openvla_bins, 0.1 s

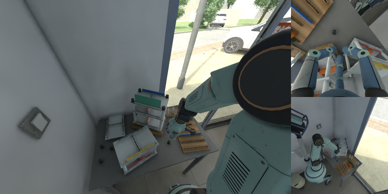R 164 231 615, -13 74 66, -91 18 -38, 19, tips 0 -18 147, 15 9 146, -15 9 146. Base. Camera 747, 0 -76 -65

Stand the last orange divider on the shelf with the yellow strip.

136 125 137 129 149 149 36 128 128 128 128 128 128 128 128 128 128 128 128
